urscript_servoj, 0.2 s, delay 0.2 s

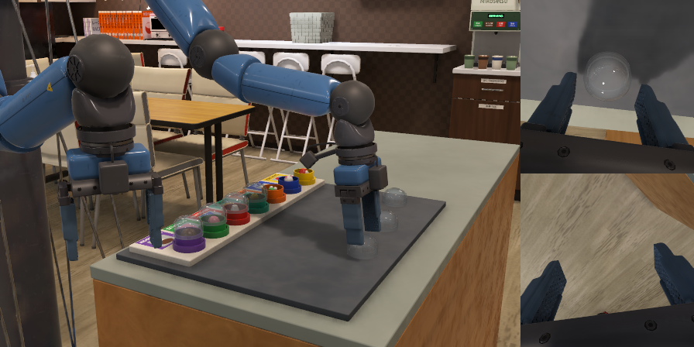R joints 5 16 99 0 -115 29, 515 -251 940, 0 0 -100, 56 83 0, 94. L joints -5 39 46 -1 -77 6, 679 164 854, 14 0 -99, -1 100 0, 63. Torso joints 737. Base. Camera 1063 -728 1226, -54 80 -27, 83 56 -1
servoj([0.0818, 0.2749, 1.7341, 0.0010, -2.0131, 0.5116]) # right
rq_move(0) # right
servoj([-0.0918, 0.6778, 0.8008, -0.0166, -1.3355, 0.1030]) # left
rq_move(83) # left
set_torso([0.737])
set_base([0.000, 0.000, 0.0000])

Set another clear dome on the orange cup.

servoj([0.0819, 0.2746, 1.7349, 0.0011, -2.0134, 0.5115]) # right
servoj([-0.0916, 0.7205, 0.6374, -0.0163, -1.2151, 0.0959]) # left
rq_move(91) # left
